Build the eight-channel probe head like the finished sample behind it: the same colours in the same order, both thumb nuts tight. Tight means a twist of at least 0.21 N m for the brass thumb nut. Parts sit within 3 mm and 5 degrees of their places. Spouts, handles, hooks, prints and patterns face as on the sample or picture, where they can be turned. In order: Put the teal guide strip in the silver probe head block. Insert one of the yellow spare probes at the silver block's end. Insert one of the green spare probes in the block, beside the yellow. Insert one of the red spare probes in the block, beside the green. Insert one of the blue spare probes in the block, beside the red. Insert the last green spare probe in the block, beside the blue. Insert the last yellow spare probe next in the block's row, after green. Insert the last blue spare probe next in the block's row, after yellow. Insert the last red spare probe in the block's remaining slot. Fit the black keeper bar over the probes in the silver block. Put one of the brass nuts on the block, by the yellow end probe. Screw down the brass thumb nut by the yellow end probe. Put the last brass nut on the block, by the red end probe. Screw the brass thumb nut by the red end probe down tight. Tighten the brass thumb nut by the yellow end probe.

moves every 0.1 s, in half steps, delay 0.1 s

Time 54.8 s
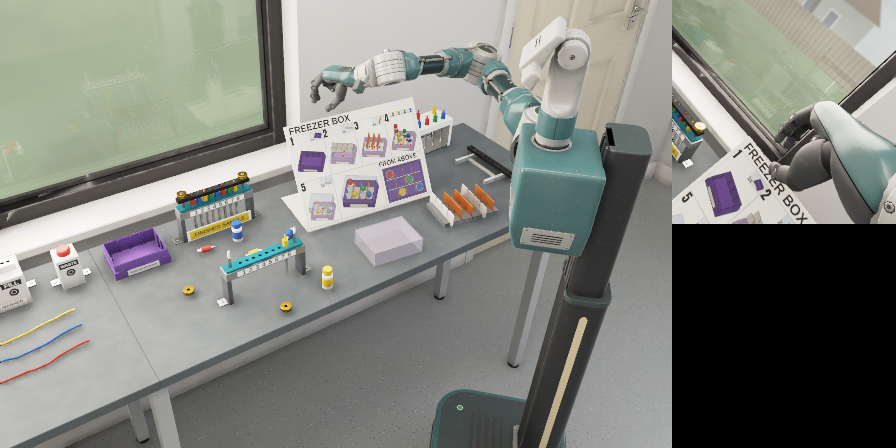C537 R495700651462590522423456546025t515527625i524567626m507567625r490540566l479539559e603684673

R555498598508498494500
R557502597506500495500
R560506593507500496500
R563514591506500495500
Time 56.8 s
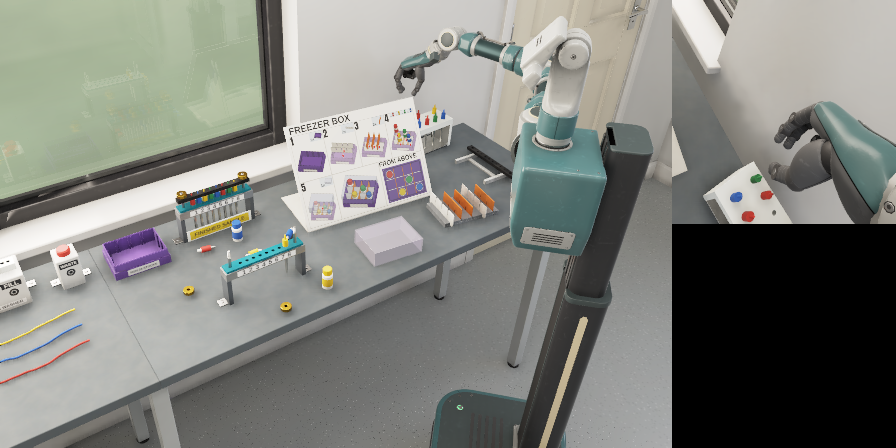C537 R561736737491600503410491543025t515527625i524567626m507567625r490540566l479539559e648689670

R513562507
R504536500
hold
hold
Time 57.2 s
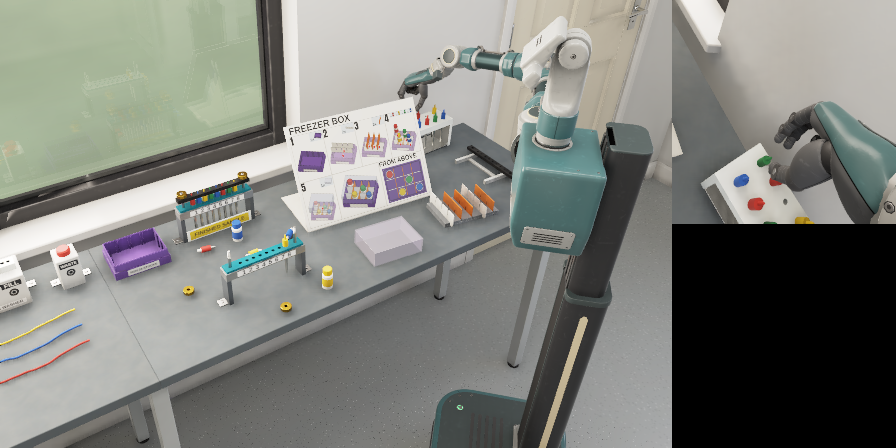C537 R564750741491600504410491543025t515527625i524567626m507567625r490540566l479539559e647690671

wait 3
R500496496
hold
hold
R502498495
hold
R503500496
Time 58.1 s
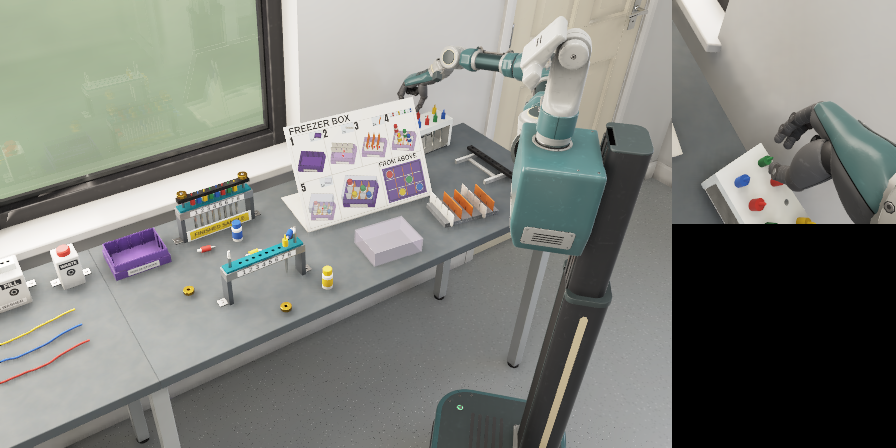C537 R564750740492600504410491543025t515527625i524567626m507567625r490540566l479539559e647690671

R501510497499500498500
R501520497
R498530496
R500534496
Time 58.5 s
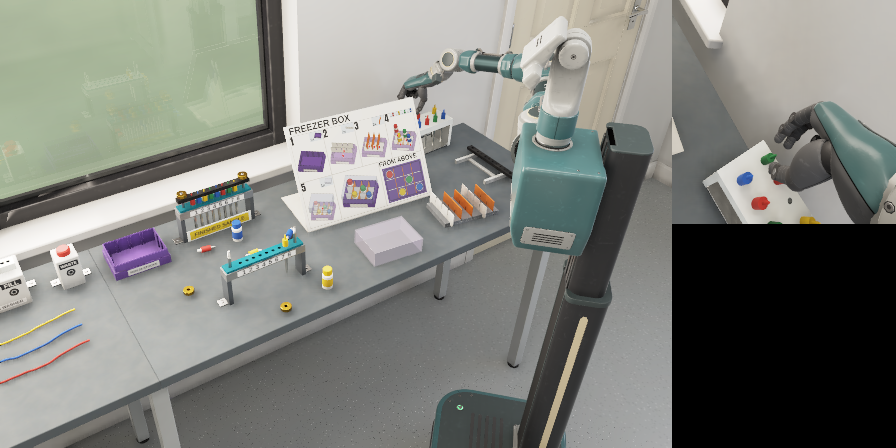C537 R564754741492600503410492543025t515527625i524567626m507567625r490540566l479539559e646690671

R500532496
R503526496
R503514496
hold
